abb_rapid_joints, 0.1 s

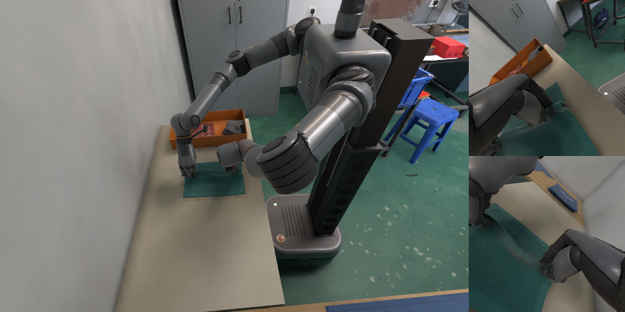R joints 67 21 -77 67 102 -48 -49, 569 91 50, -1 0 -100, -8 100 0, 0, tips 16 36 124, 24 51 125, 6 53 125, -13 48 121. L joints 72 67 -109 126 72 -18 -12, 398 79 51, -1 0 -100, -7 100 0, 0, tips 16 -36 124, 24 -52 125, 6 -53 125, -13 -48 121. Torso joints 716. Base. Camera 376 719 780, 2 -70 -71, -100 2 -4
T_ROB_R: MoveAbsJ [66.9,21.4,-77.3,67.0,101.6,-47.8,-49.3], vmax, fine, tool0;
T_ROB_R: g_MoveTo 0.0;
T_ROB_R: Set_thumb [16.1,35.6,123.6];
T_ROB_R: Set_index [23.8,51.3,125.1];
T_ROB_R: Set_middle [5.6,53.0,125.0];
T_ROB_R: Set_ring [-12.6,47.8,120.8];
T_ROB_L: MoveAbsJ [72.5,66.6,-109.4,125.7,71.8,-17.8,-11.5], vmax, fine, tool0;
T_ROB_L: g_MoveTo 0.0;
T_ROB_L: Set_thumb [16.1,-35.7,123.7];
T_ROB_L: Set_index [23.9,-51.6,124.6];
T_ROB_L: Set_middle [5.6,-52.7,125.2];
T_ROB_L: Set_ring [-12.7,-48.1,121.2];
Set_torso [716.0];
Set_base [0.0,0.0,0.0];

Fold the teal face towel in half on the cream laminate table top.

T_ROB_R: MoveAbsJ [68.1,24.4,-76.7,71.5,101.2,-48.8,-46.6], vmax, fine, tool0;
T_ROB_R: Set_thumb [21.2,71.4,105.8];
T_ROB_R: Set_index [21.8,30.0,114.6];
T_ROB_R: Set_middle [5.6,40.9,118.8];
T_ROB_R: Set_ring [-13.1,48.3,120.8];
T_ROB_L: MoveAbsJ [75.1,68.4,-108.6,128.5,74.1,-19.6,-11.3], vmax, fine, tool0;
T_ROB_L: Set_thumb [22.0,-71.3,106.3];
T_ROB_L: Set_index [21.8,-32.4,115.0];
T_ROB_L: Set_middle [5.6,-41.1,118.9];
T_ROB_L: Set_ring [-13.2,-48.7,121.2];
